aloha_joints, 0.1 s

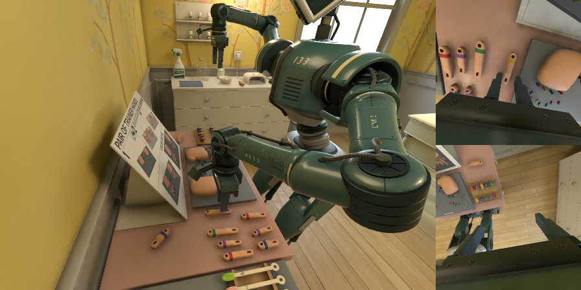R joints 36 119 -14 123 124 -96 22, 260 -404 334, 0 0 -100, 0 -100 0, 110. L joints 75 55 -96 120 74 -79 67, 367 207 44, 0 -1 -100, 0 -100 1, 27. Torso joints 391. Base. Camera 495 621 488, -21 -84 -50, -97 22 4
[1.317, 0.959, -1.676, 2.100, 1.288, -1.374, 1.175, 0.24, 0.627, 2.085, -0.248, 2.152, 2.158, -1.682, 0.389, 1.00, 0.391, 0.000, 0.000, 0.000]

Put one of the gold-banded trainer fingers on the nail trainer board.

[1.305, 0.958, -1.683, 2.098, 1.273, -1.362, 1.161, 0.24, 0.626, 2.085, -0.247, 2.152, 2.158, -1.682, 0.389, 1.00, 0.390, 0.000, 0.000, 0.000]
